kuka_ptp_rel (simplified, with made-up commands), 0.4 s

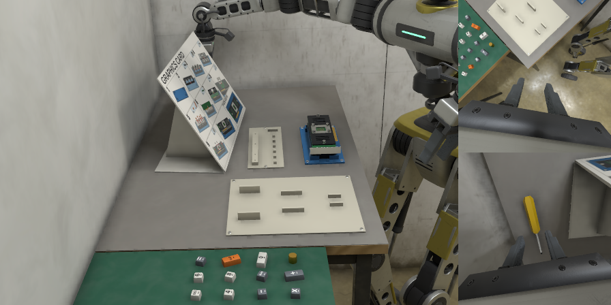R joints 107 83 -121 48 -79 80 -6, 319 -702 89, 0 0 -100, 51 86 0, 42. L joints 114 92 -100 132 -74 80 -48, 327 283 204, 20 -33 -92, -98 -6 -19, 42. Torso joints 432. Base. Camera 1094 933 722, -40 -79 -46, -87 48 -7

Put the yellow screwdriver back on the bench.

R: PTP_REL {A1 4.52, A2 0.87, A3 3.34, A4 0.89, A5 -5.26, A6 5.81, A7 0.68}
L: PTP_REL {A1 0.01, A2 0.05, A3 0.02, A4 0.03, A5 0.01, A6 0.02, A7 -0.01}
